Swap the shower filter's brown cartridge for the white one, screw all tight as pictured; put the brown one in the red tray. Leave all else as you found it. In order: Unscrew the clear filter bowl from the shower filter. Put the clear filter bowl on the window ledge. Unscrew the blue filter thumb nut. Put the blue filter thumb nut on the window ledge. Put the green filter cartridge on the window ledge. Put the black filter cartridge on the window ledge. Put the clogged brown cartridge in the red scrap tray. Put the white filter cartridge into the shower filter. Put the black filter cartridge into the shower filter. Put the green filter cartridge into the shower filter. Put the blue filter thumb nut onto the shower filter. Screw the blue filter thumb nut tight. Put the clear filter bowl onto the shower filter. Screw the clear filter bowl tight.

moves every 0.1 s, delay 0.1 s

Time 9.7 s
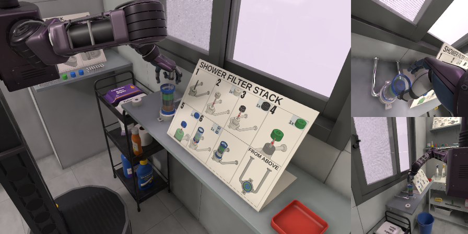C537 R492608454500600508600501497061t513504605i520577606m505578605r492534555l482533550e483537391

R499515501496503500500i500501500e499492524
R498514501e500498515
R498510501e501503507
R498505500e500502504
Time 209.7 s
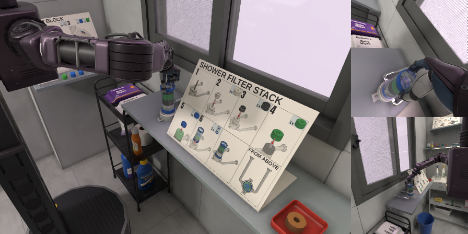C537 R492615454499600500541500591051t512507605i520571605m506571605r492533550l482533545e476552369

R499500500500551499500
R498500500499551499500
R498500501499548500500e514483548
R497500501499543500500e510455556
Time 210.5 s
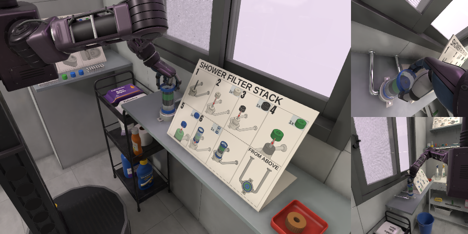C537 R492615454499600502598501481051t512508605i520571605m505571605r491535547l482535543e482535402

R499499500499550500500e488484546
R498499500499545500500r500501500e490491535
R498499500499536500500e492496524
R498499500499520500500
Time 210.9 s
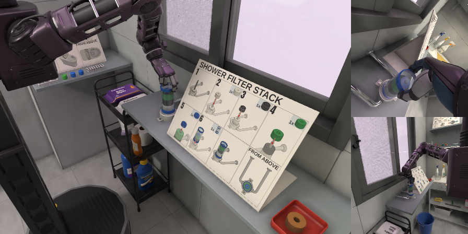C537 R492615454500600501562501422051t514507605i520571605m505571605r491535547l482535543e478527422

hold
R499499500500501500500
hold
hold
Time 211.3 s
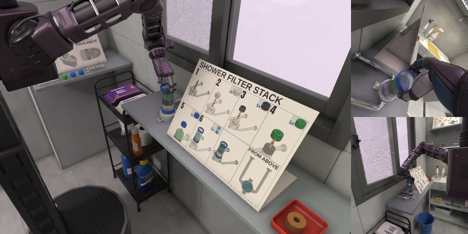C537 R492615454500600500547500412051t514507605i520571605m505571605r491536547l482535543e477527425

Rt500514499i499493500m500493499e498496503
R498499500500499500500t500505500i500497500m500497500
Rt500499500i500501500m500501500
R498499500500497500500t500497500i500503500m500503500
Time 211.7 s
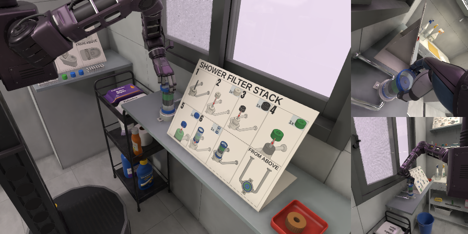C537 R492615454500600500547500412052t514506605i520572605m505571605r491536547l482535543e476526426

R499499500500486500500t500495500i500505500m500505500
R499499500500473499500t499493500i500507500m500507500r500500501l500499501
R498499500500461499500t499496500i500505500m500505500r500498505l500498505
R498500500500453500500i500502500r500499504l500499503e505497471
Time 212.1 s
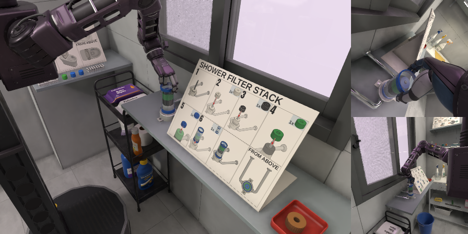C537 R492615454500600500569500428065t514500605i520578605m505577605r491536548l482534543e476525424

R499500500500449500500e509505460
R499499500501449500500m501500500r500500502l500500501e510510450
R498499501501449500500e509516443
R498500501500449500500e507527435
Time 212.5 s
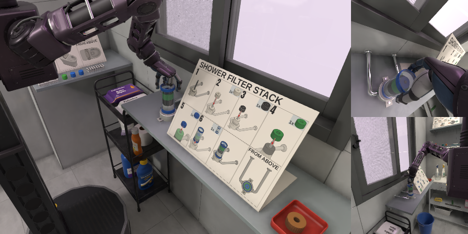C537 R492615454499600500600501493066t513500605i520579605m505579605r492534552l481533547e479526409

R498500500500449500500r500500502l501500501e502537430
R499499500501450500500l501500501e495540432
R500499499501452499500r500500502e490535443
R500500499501454499500l500500501e489527458
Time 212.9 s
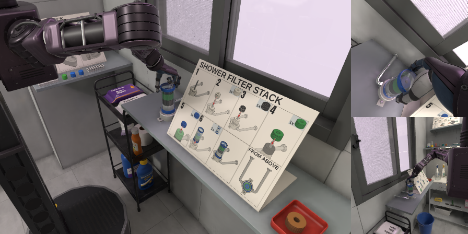C537 R491615454499600500578501562066t513500605i520579605m506579605r492534554l482533548e480539382

R500500500500459500500l500500501
R500500501501464501500r500500501l500500501e496500491
R501499501501466501500l500500501e498499495
R501500501501466500500e500509496
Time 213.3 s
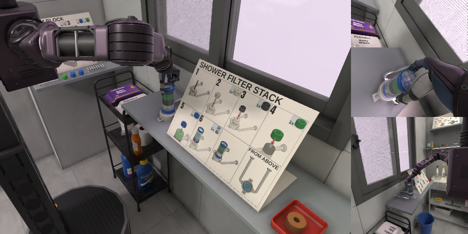C537 R491615454500600500531501595066t513500605i520579605m506579605r492534555l482533549e477544372

R500500501500466499500e502518499
R499500500500465500500e504524503
R499499500500459500500
R499499501500453500500
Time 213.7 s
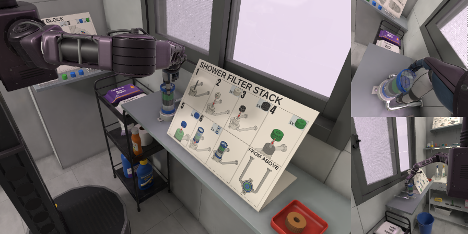C537 R492615454500600500481500598066t513500605i520579605m506579605r492534556l482533550e478550372

R498499502501454500500
R498500502501461500500
R498500501500475500500
R499499500500490500500
